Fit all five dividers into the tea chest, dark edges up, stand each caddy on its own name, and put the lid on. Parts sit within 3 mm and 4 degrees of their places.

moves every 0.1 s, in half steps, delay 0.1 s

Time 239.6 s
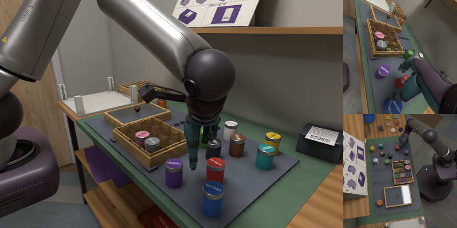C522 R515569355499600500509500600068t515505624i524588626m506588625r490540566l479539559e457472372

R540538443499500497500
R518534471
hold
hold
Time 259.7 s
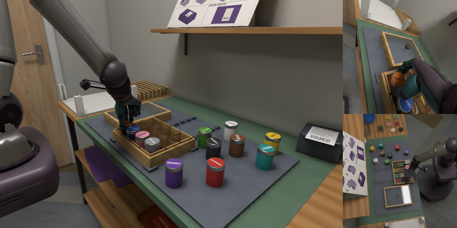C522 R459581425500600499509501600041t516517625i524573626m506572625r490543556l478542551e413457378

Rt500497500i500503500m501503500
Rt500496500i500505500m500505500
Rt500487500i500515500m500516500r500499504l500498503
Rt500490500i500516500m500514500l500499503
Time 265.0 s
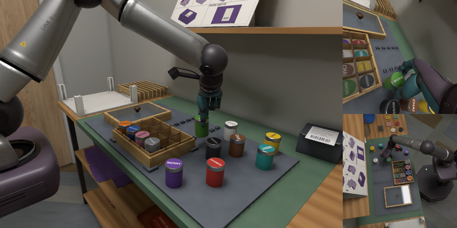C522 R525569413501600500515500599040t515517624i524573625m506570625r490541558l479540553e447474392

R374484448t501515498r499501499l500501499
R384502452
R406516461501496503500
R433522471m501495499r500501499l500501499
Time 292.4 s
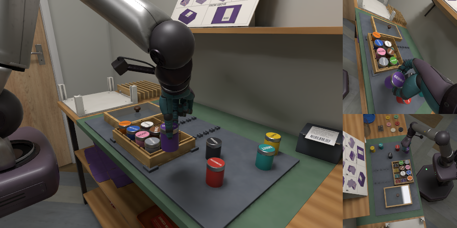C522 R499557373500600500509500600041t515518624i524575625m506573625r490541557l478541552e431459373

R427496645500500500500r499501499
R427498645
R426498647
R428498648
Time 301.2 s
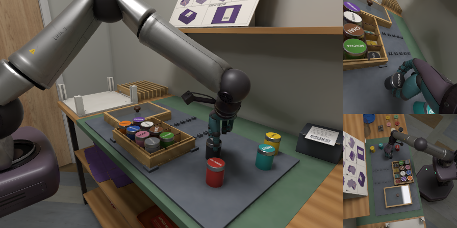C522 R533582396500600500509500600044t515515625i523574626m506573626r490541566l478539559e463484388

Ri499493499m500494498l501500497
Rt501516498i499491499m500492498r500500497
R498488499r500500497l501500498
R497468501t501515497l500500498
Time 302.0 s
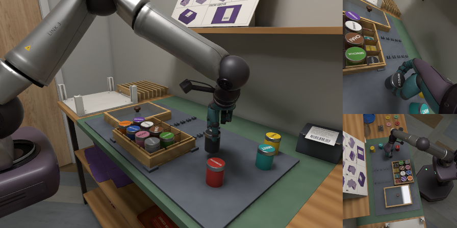C522 R532573397500600500509500600041t515517624i524573626m507572625r490540559l479539554e459480387

R390446561
R383478564r500501498l500501498
R400502556500500500500
R426516539
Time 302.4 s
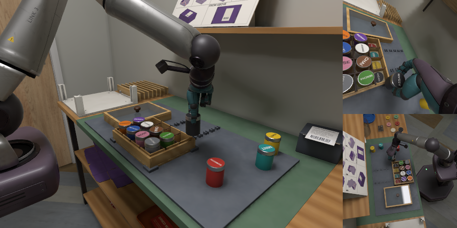C522 R515565406500600500509500600041t515517624i524573626m507572625r490542557l478541552e443470387

R456520522r500502499l500501500
hold
hold
hold
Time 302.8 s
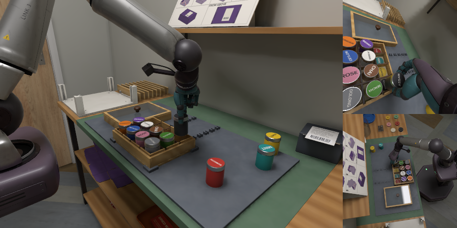C522 R508567411500600500509500600041t515517624i524573626m507572625r490543555l478542551e437467388

hold
R498510499499500502500
R499524502497500505500
R499540502
R500550500
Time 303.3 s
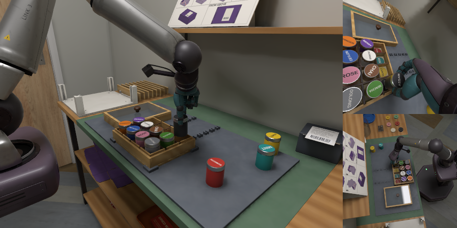C522 R508569411499600499509501600041t515517624i524573626m507572625r490543555l478542551e437467388

R498554499
R499550497
R498542499
R498530499
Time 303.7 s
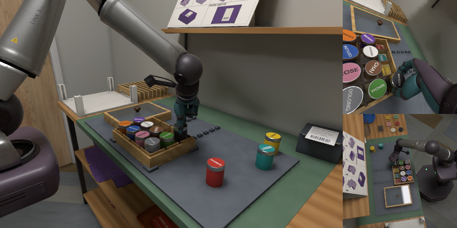C522 R508577411498600498509502600041t515517624i524573626m507572625r490543555l478542551e442471391

R499518497
hold
hold
hold
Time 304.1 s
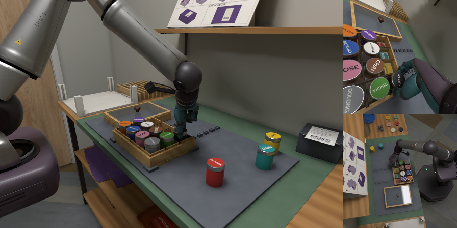C522 R508581411498600498509502600041t515517624i524573626m507572625r490543555l478542551e443472392

R499498497
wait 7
Rt501511499i499494499m500495499
R498502499t500503500i500498500m500499500
Rt500499500i500501500m500501500
Rt500497500i500504500m500503500
Rt500495500i500507500m500507500
Rt500486500i500515500m500516500r500499502l500500503
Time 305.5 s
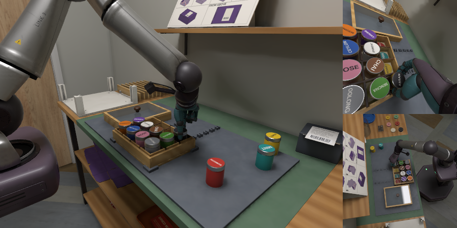C522 R508581411498600498509502600045t515515624i524575626m507574626r490543555l478542551e443472392

R501500498t500491500i500512500m500516500r500498506l501498505
Ri500507499m499514499r500498504l501497506
Ri500501499m499504499r500498506l501499503
Rt500501500m500498500r500499505l500500502
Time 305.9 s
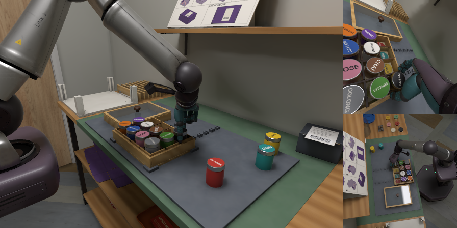C522 R508581411498600498509502600070t515505624i524589626m507591625r490541560l478540556e444473392

Rr500499505l500500502
R498498499r500500502
R498494499m500499500r500500501
R503476499m500499500l501500501
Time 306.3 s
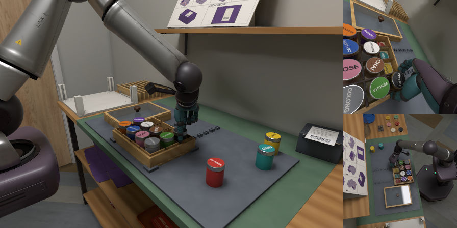C522 R508581411498600498509502600069t515505624i524589625m506589625r490540565l478540558e444473392

R514456497
R545436495500508500500
R579432490498518499500
R619446486500530500500l500499500
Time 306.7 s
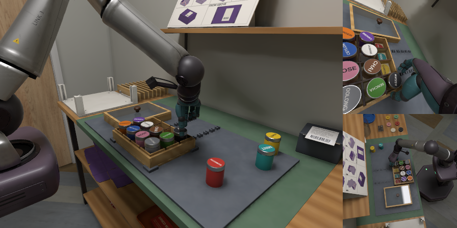C522 R510576411498600498509502600068t515505624i524589625m506588625r490540566l479540559e442471391

R644468483501540498500
R659486483501548498500
R666494482500554496500
R666498482500556496500
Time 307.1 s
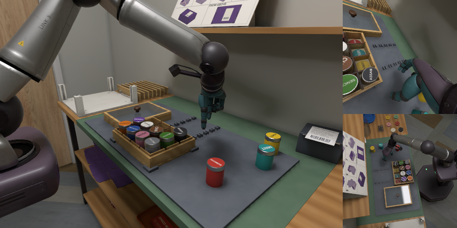C522 R531569409498600499528502596068t515505624i524589625m506588625r490540566l479539559e450477392

R667498481500556496500
R668500483502554497500
R666504482502550497500
R650512485502540497500
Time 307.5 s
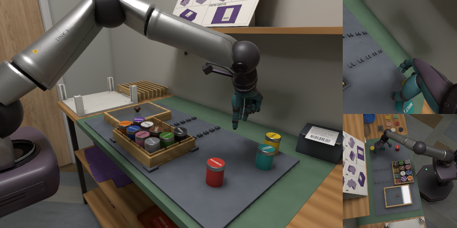C522 R557569406498600499556502583068t515505624i524589625m506588625r490540566l479539559e463489394

R629524485502528497500
R591532490
R556536492
R527526498
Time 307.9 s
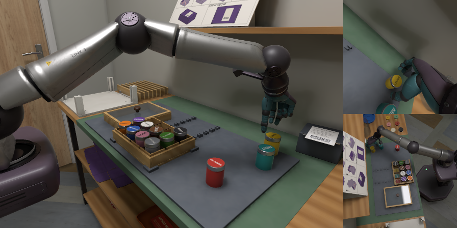C522 R579572404499600499570501572068t515505624i524589625m506588625r490540566l479539559e477504389

hold
hold
hold
hold
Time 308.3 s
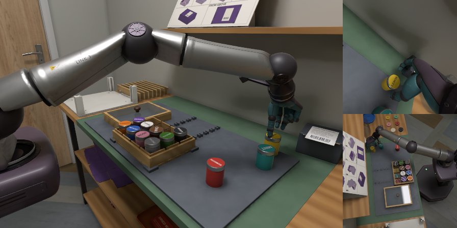C522 R583575404500600500570500571068t515505624i524589625m506588625r490540566l479539559e479508388

R498514499t500505500i500494500m500495500
R500530500498502499500
R500542500i500494500m500495500
R500540500t500504500i500494500m500495500
R500526500t500504500i500494500m500495500
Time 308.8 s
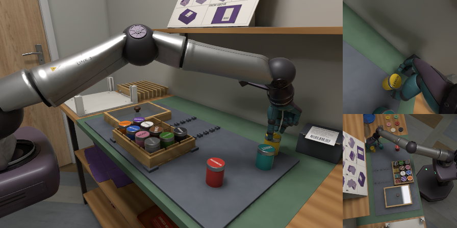C522 R583579404500600499571500571059t515510624i524583625m506584625r490540566l479539559e480510388

Rt500504500i500495500m500495500
R498504499t500504500i500495500m500495500
Rt500504500i500495500m500495500
Rt500504500i500495500m500495500
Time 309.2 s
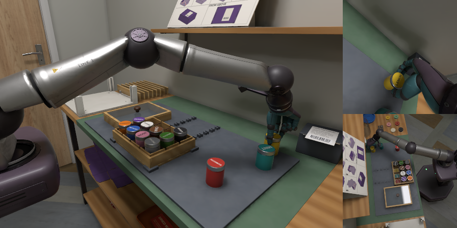C522 R584582404500600499571501570048t515514624i524576625m506577625r490540566l479539559e480512389

Rt500499500i500501500m500495500
Rm500495500
Rm500495500
Rt500507499i499497500m500499499
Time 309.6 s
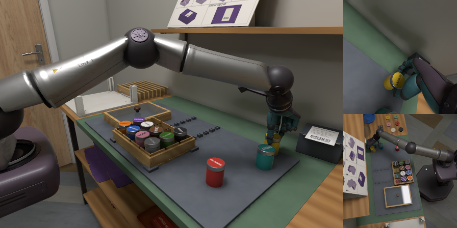C522 R584583404500600499571500570045t515514625i524575625m506572626r490540566l479539559e480512389

Rt501514498i499494499m500498498r500500497l500501498
Rt501518498i499492499m500496498l501500497
Rt501514498m500494498r500500497l501500497
R498486499t501514498i499491499m500493498r500500497l501501498
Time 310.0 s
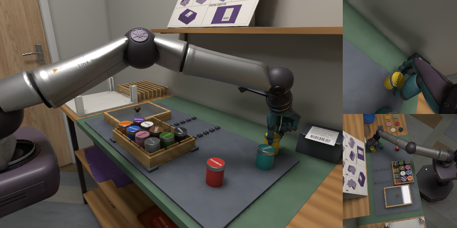C522 R584583404500600499571500570041t515517624i524574625m506571625r490540564l479539558e480512389

R498464499l500500498
R498430499500498500500r500500497l500500498
R497392501500492500500t501509499i499494499m500495499r500500497l500500498
R480372502500484500500l500501498
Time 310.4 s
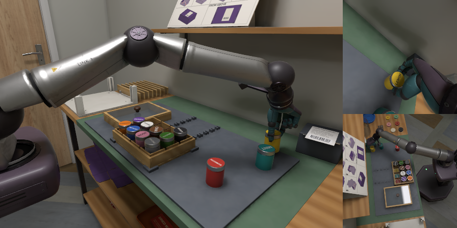C522 R584579404500600499571500570040t515517624i524574625m507571625r491540561l479539555e480510388

R448372508502474501500r499501498l500501498
R407400518502466501500t501511499r499501498l500501498
R368438527502458501500t501513498i500493499
R342472532500454500500t501514498i500492499m499494499r500501499l500501499e401394531
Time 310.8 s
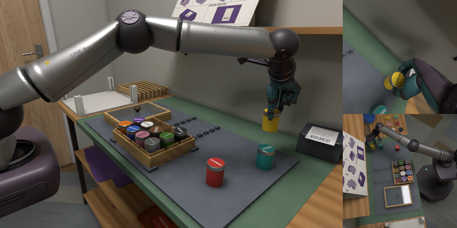C522 R578560405500600500562500578041t515517624i524574625m507571625r490541558l479541552e475500387

R328490535500452500500t501515497
R321498535499450502500r500502499
R321500535501450503500
R320502537501452503500t501514498i498491498m500494498
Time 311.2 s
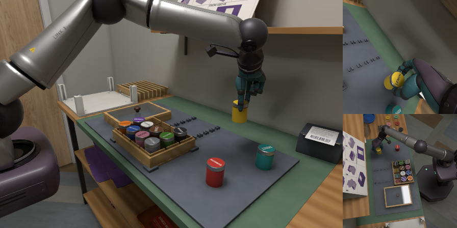C522 R553556410501600500541500591040t515518624i525574626m506570625r490542557l478541551e459483392

R321500535501454503500
R321500535499462502500
R322500534499470502500
R337516531499480502500
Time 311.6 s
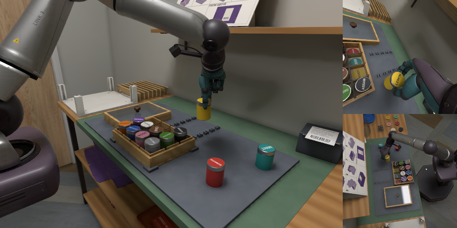C522 R525556416501600501517499599040t515517624i524573625m506570625r490543556l478542551e442471391

R365542525
R405560517
R445564509
R476550501t501510499i499494499m501497499
